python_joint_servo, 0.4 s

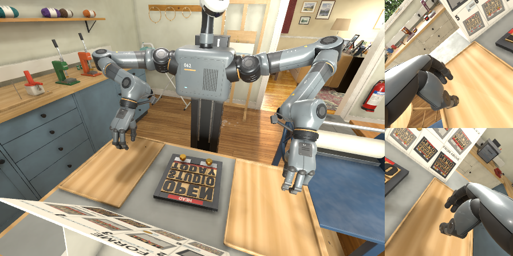R joints 51 84 -62 140 43 -71 82, 503 -189 113, -1 0 -100, 100 -7 -1, 36, tips 16 21 123, 26 73 124, 6 73 125, -13 40 66. L joints 43 113 -63 129 63 -34 52, 513 387 113, 0 0 -100, -100 1 0, 39, tips 16 -18 124, 26 -74 125, 6 -74 125, -13 -40 66. Torso joints 658. Base. Camera 945 201 538, -80 -23 -55, -29 96 2
right.servo_j([0.887, 1.463, -1.085, 2.444, 0.758, -1.242, 1.434])
right.gripper.move(0.036)
right.move_thumb(0.016, 0.021, 0.123)
right.move_index(0.026, 0.073, 0.124)
right.move_middle(0.006, 0.073, 0.125)
right.move_ring(-0.013, 0.040, 0.066)
left.servo_j([0.748, 1.972, -1.097, 2.259, 1.107, -0.586, 0.910])
left.gripper.move(0.039)
left.move_thumb(0.016, -0.018, 0.124)
left.move_index(0.026, -0.074, 0.125)
left.move_middle(0.006, -0.074, 0.125)
left.move_ring(-0.013, -0.040, 0.066)
torso.move(0.658)
base.move(0.000, 0.000, 0.000)

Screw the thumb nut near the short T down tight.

right.servo_j([0.821, 1.630, -1.049, 2.440, 0.808, -1.047, 1.310])
right.move_thumb(0.016, 0.020, 0.123)
right.move_index(0.026, 0.074, 0.124)
right.move_ring(-0.013, 0.041, 0.066)
left.servo_j([0.748, 1.971, -1.097, 2.259, 1.105, -0.588, 0.911])
left.move_thumb(0.017, -0.019, 0.124)
